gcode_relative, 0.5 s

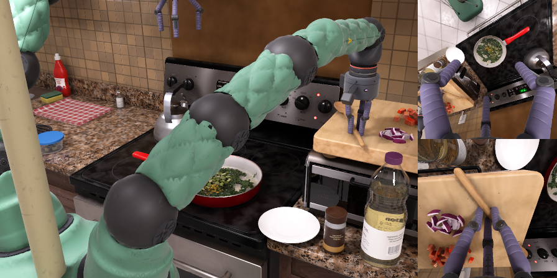R 692 -343 275, 0 0 -100, -48 88 0, 18. L 556 105 514, 0 0 -100, 0 100 0, 102. Camera -412 -611 758, 76 50 -42, 53 -84 -4

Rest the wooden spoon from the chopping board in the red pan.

T1 G91 G1 X-10.1 Y7.2 Z36.1 A0.0 B0.0 C0.0 S8.0
